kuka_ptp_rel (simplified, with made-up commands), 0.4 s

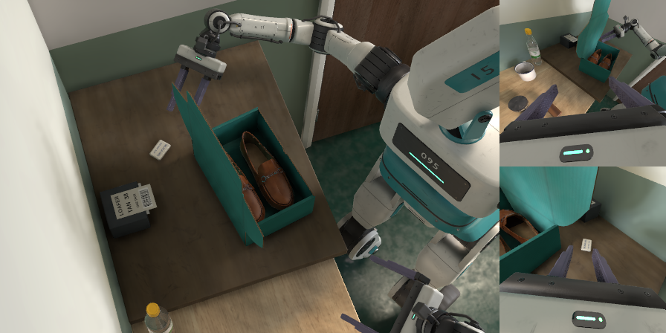R joints -28 47 58 88 -83 75 -58, 384 -602 90, 77 27 -58, 34 -94 1, 48. L joints 41 35 -11 116 -84 92 -6, 428 90 254, 11 -84 -53, -90 -31 31, 128. Torso joints 341. Base. Camera 905 260 1722, -30 -34 -89, -75 67 0

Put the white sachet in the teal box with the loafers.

R: PTP_REL {A1 8.47, A2 1.85, A3 -12.57, A4 -5.95, A5 -1.29, A6 -7.71, A7 -0.70}
R: GRIP(57.8)
L: PTP_REL {A1 -0.02, A2 0.03, A3 0.04, A4 0.06, A5 0.03, A6 0.00, A7 0.02}
